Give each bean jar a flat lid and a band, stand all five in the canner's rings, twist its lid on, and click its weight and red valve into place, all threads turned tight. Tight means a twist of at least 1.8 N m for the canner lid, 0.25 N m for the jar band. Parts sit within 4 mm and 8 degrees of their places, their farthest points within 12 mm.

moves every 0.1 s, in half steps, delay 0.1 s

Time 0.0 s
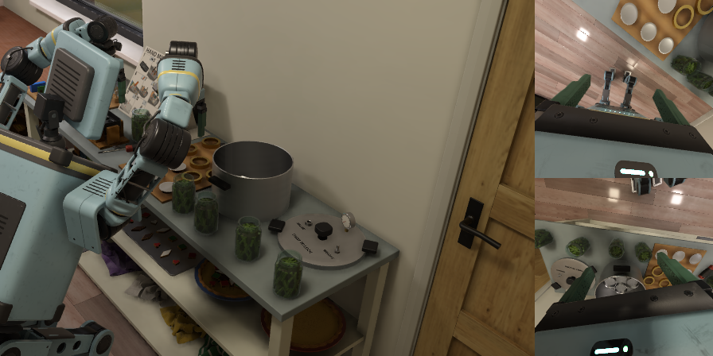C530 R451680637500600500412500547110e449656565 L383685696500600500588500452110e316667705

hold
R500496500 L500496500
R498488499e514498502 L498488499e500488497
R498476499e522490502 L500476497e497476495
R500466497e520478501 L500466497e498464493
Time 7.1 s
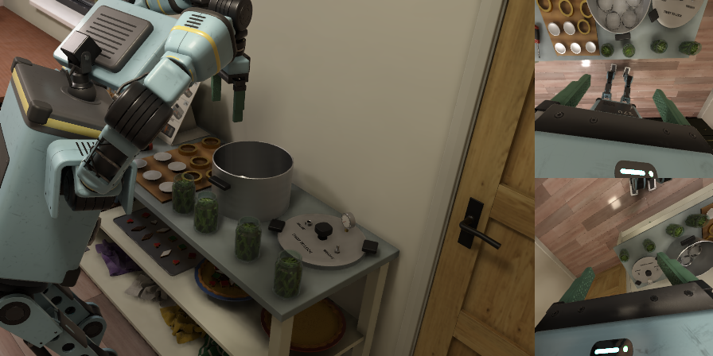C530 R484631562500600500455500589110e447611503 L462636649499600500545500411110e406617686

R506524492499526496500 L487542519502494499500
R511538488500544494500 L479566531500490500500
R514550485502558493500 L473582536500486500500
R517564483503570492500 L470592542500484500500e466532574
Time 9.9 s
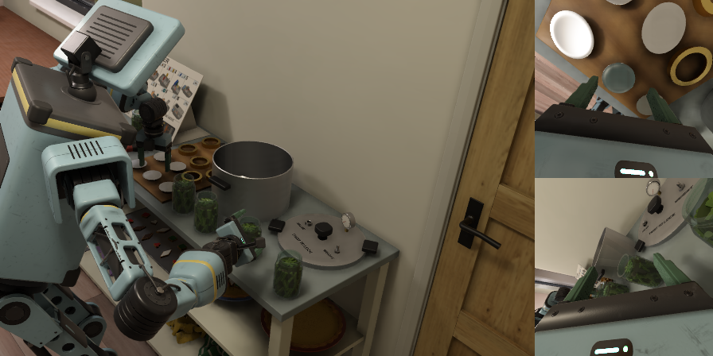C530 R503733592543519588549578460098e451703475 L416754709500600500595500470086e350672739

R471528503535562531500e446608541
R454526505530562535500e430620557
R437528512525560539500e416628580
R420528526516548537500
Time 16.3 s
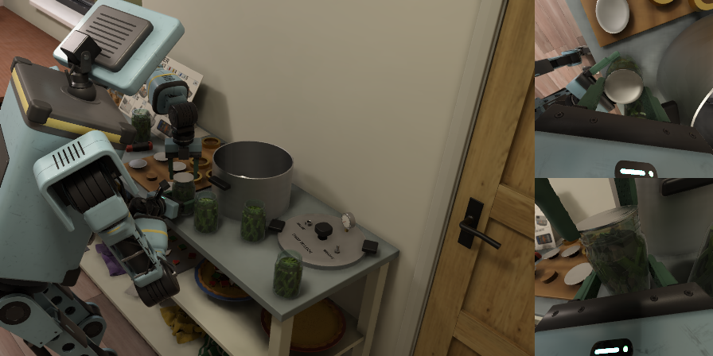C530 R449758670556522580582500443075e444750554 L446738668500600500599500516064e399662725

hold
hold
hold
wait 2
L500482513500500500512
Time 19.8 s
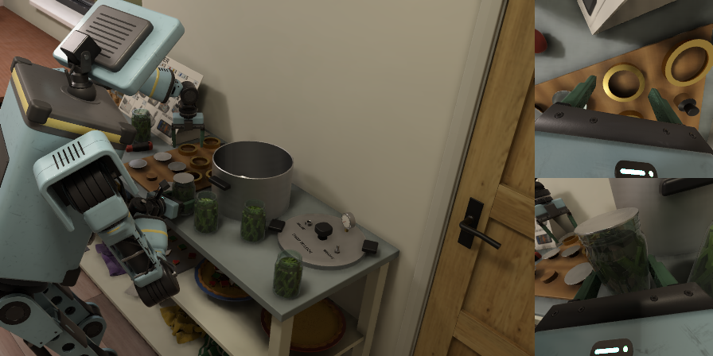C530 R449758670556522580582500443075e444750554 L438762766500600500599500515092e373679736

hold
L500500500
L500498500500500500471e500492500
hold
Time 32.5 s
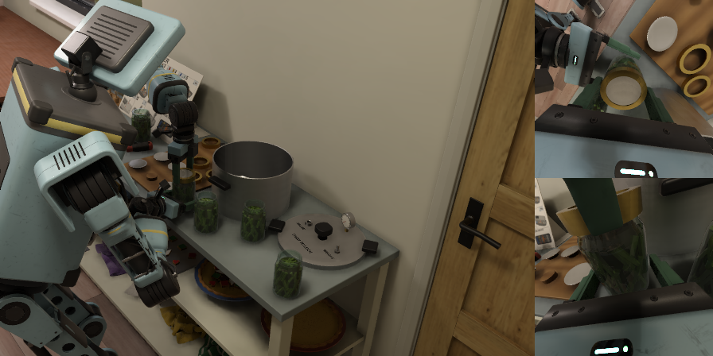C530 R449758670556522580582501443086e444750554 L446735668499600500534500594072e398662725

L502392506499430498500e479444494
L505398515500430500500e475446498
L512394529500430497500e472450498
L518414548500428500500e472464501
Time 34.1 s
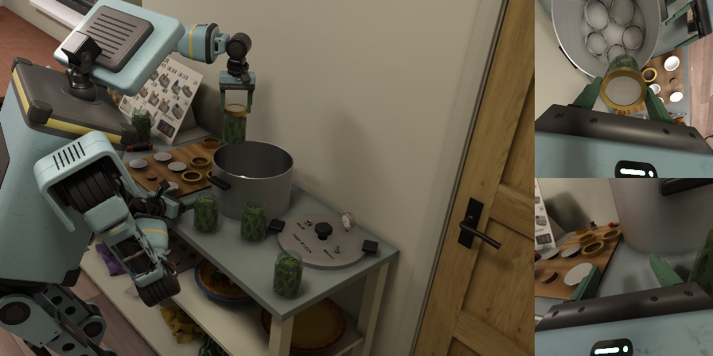C530 R449758670556522580582501443086e444750554 L486694704499600499401499483072e410645710

L516500500502488499500e515504484
Le503498495
hold
hold
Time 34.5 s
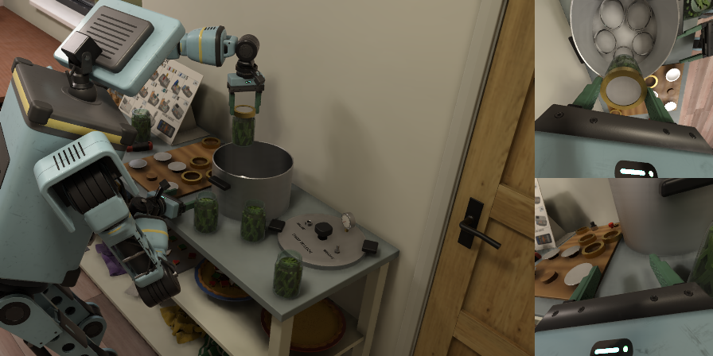C530 R449758670556522580582501443086e444750554 L491695704500600500405500470072e414646705

hold
hold
L500516500
L500542500
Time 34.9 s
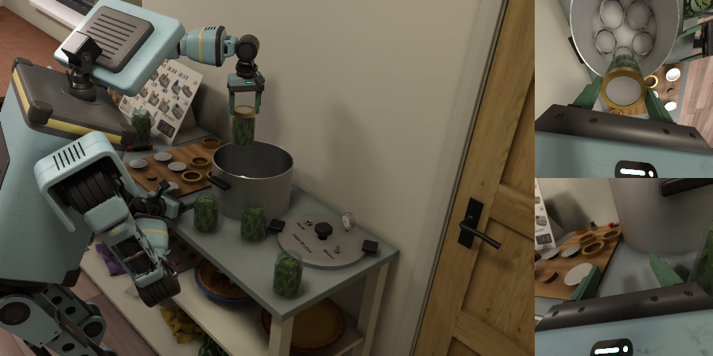C530 R449758670556522580582501443086e444750554 L491695704500600500404500470072e414646705

L500572500
L501590502
L502600499e505542512
L500598500e509542508
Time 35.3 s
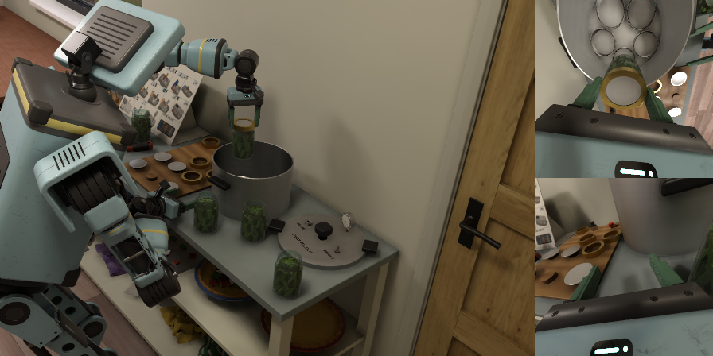C530 R449758670556522580582501443086e444750554 L492710704500600500404500470072e415653708

L499590498e505540506
L499580498e505538503
L500558500e507528499
L500540500e504522499
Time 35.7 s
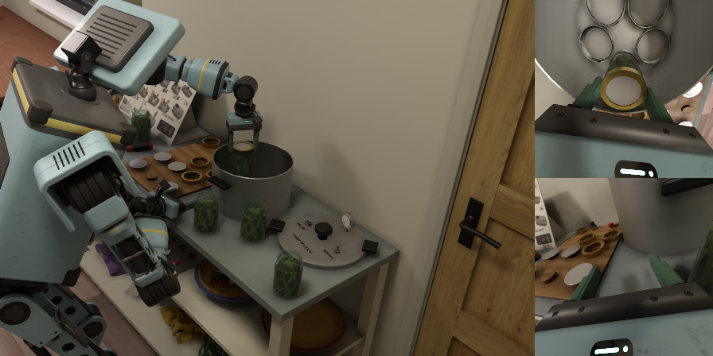C530 R449758670556522580582501443086e444750554 L492731704500600500404500470072e416662710

L500528500e504516499
L499522498e504512499
L499512498e504506499
hold
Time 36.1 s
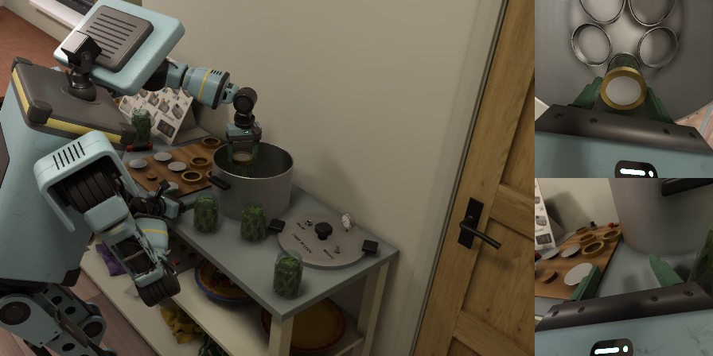C530 R449758670556522580582501443086e444750554 L492739704500600500404500471073e417666709

hold
L500506500500500500512
hold
hold
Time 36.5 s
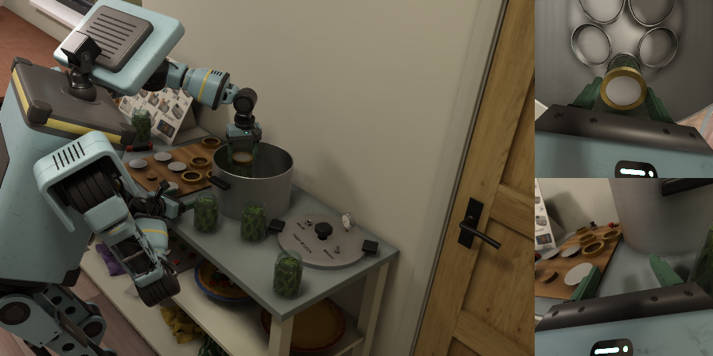C530 R449758670556522580582501443086e444750554 L492739704500600500404500471079e417666709

hold
hold
hold
R494500490500502500500 L498478501
R488498476500506500500 L498454501498500501500
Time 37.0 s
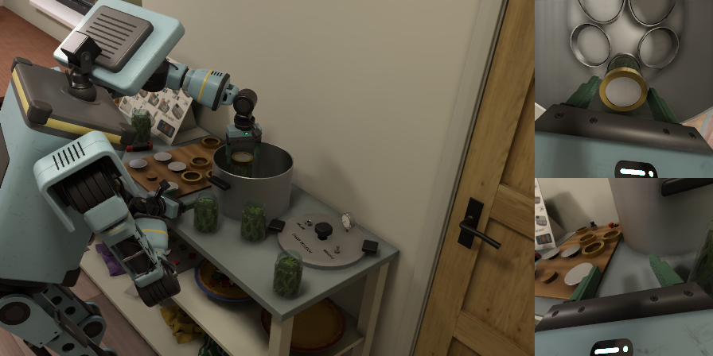C530 R449758670556522580582501442086e444750554 L492739704500600500404500471084e417666709

R478496459500510500500 L497424503
R473496447502512499500 L494408508500498500504e489452502
R469494442502514499500 L484404527500492500500e479450510
R470494444500514500506 L472414545500488500500e467456520
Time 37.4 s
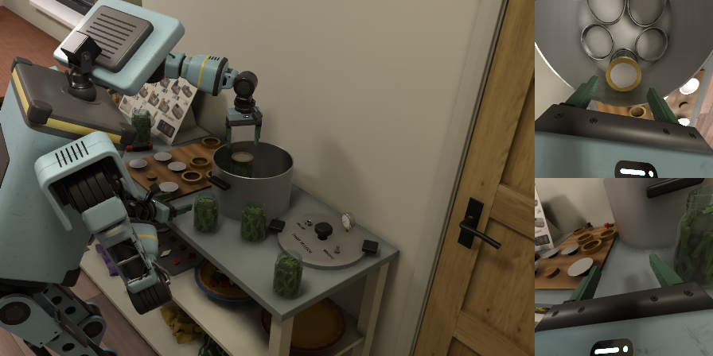C530 R444757660562521576577500437086e440752549 L491722706500600500405500469088e415659710

R475496456500510500500 L459440566500484500500e459470532
R484498469499508498500 L448464581498482501500e450482540
R493498485 L442484589500480500500e444490545
R497500497500502500500 L439496589500478500500e443498544
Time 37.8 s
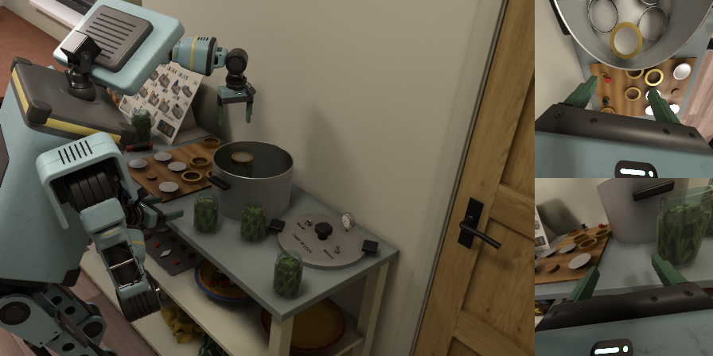C530 R439756652567522571573500431092e434754543 L481711721500600499409499458088e406652716

L437498586500478500500e442498539
R500502500 L433500584501478502500e442500537
L428500582501478502500e439500534
L429498580500478500500
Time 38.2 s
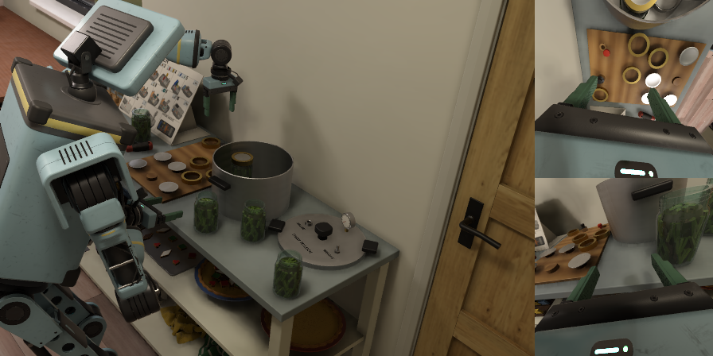C530 R439756652567522571572500431092e434755543 L467710739500600500418499443088e393652725

L425502578500478500500
L423498576500478500500
L421502573500478500500e437504522
L420504569500478500500
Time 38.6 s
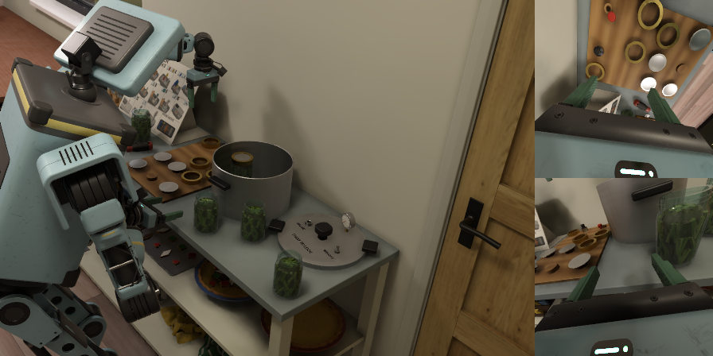C530 R439756652567522571572500431092e434755543 L451711756500600499428499430088e379653732

L417510566501478502500
L416518564500478503500
L415522560500478500500
L413526559500478500500e437518509
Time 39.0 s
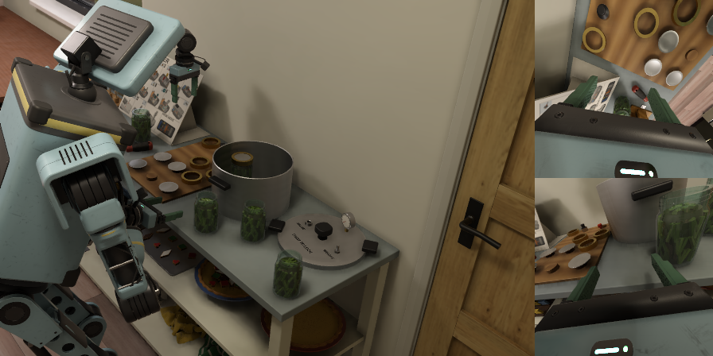C530 R439757652567522571573500431092e434755543 L433713770499600499441499419088e366656736

L412532554500480500500
L414538550500480500500
L411544547501480502500
L412540544501480502500
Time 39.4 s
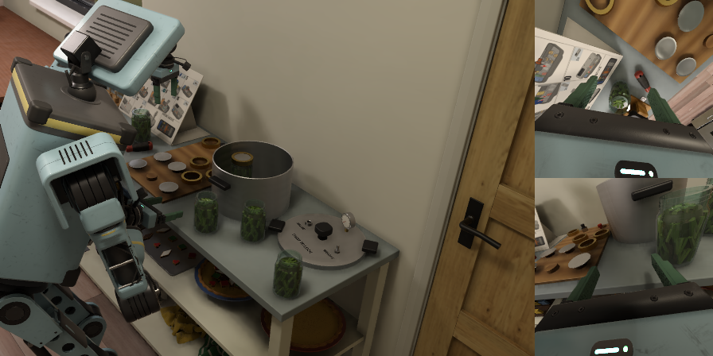C530 R439757652567522571573500431092e434755543 L414721781500600499454499411088e352661738

L412540541500480500500
L416538538500480500500
L431530527500484500500
L450522519501490502500
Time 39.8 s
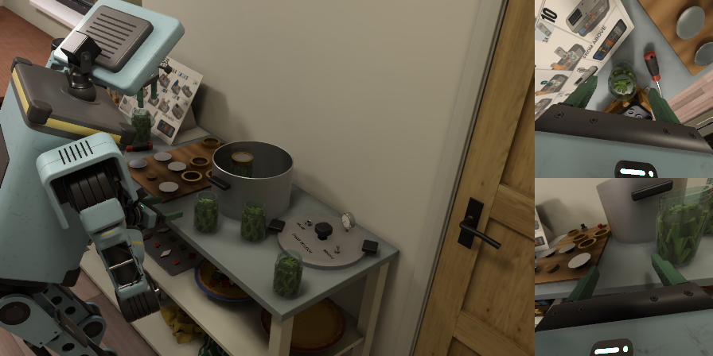C530 R439757652567522571573500431092e434755543 L395729789500600499468499405088e341667737

L475512511
L493504504500498500500
hold
hold
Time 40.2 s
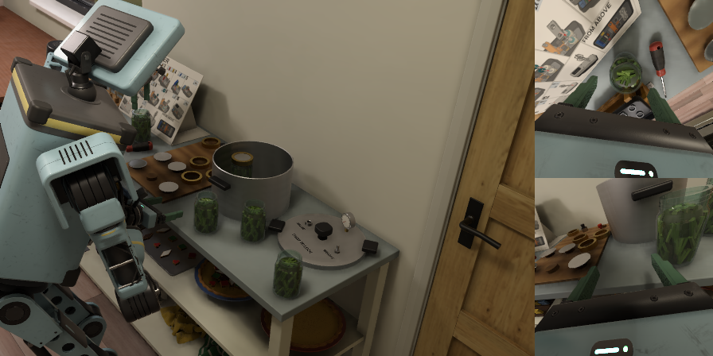C530 R439757652567522571572500431092e434755543 L390731791500600499471499404088e337669737

L502520496
L503542495
L500554494
L502548496
